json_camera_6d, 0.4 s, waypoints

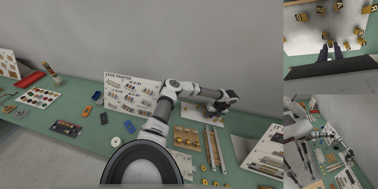R 496 161 702, 1 66 75, 99 12 -11, 21. Base. Head 0 49. Camera 676, 0 -66 -75
{"arm": {"position": [0.496, 0.161, 0.702], "rotation": [0.165, -0.741, 0.650, 0.986, 0.119, -0.115], "gripper": 0.021}, "base": [0.000, 0.000, 0.000], "head": [0.000, 0.852]}

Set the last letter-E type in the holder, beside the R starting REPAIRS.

{"arm": {"position": [0.496, 0.155, 0.695], "rotation": [0.161, -0.742, 0.651, 0.987, 0.116, -0.112], "gripper": 0.000}, "base": [0.000, 0.000, 0.000], "head": [-0.001, 0.851]}
